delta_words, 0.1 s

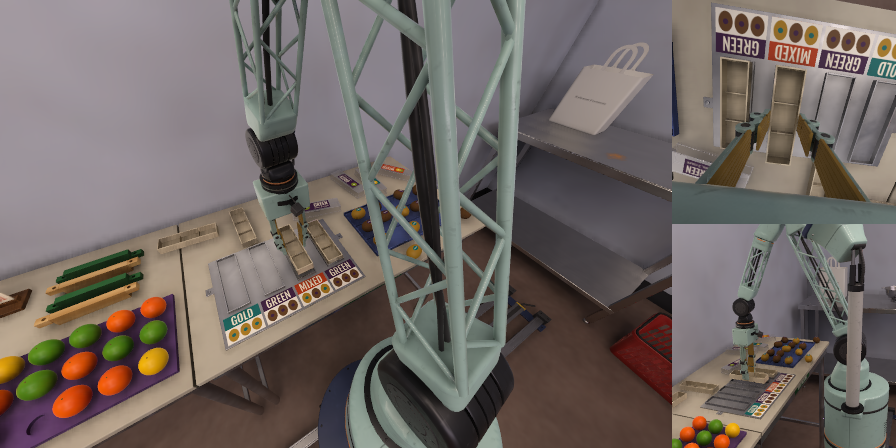R -140 566 460, -1 100 1, -87 0 -50, 52. Base. Head -30 46. Camera 1493, 0 72 69, 100 0 0

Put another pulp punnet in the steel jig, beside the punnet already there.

R right 1 down 3 near 1 tipnear 1 cw 1 tipright 1 close 2
